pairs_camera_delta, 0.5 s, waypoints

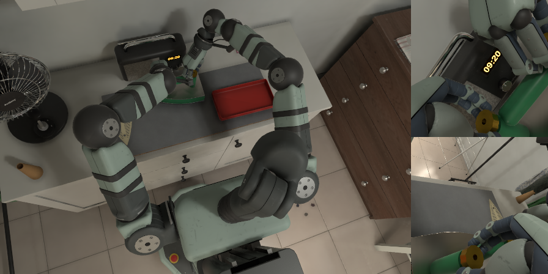R -43 -230 1000, -8 31 95, -67 69 -29, 23, tips 13 21 105, 20 57 105, 5 56 105, -9 36 47. L -147 -204 979, -9 32 94, 20 93 -30, 23, tips 11 -20 105, 20 -56 106, 5 -56 105, -8 -35 48. Base. Camera 1016, 10 -32 -94

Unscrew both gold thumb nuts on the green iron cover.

R: position x=+2 y=+0 z=+0 rotation rx=-4.9 ry=+18.7 rz=+55.1 grip=+8 thumb thumb_x=+0 thumb_y=-4 thumb_z=+0 index index_x=+0 index_y=+4 index_z=+0 middle middle_x=+0 middle_y=+5 middle_z=+0 ring ring_x=+0 ring_y=+0 ring_z=+0 | L: position x=+1 y=+0 z=+0 rotation rx=-5.6 ry=+19.8 rz=+57.8 grip=+9 thumb thumb_x=+0 thumb_y=+5 thumb_z=+0 index index_x=+0 index_y=-4 index_z=+0 middle middle_x=+0 middle_y=-4 middle_z=+0 ring ring_x=+0 ring_y=+0 ring_z=+0 | base forward=+0 left=+0 turn_left=+0.0
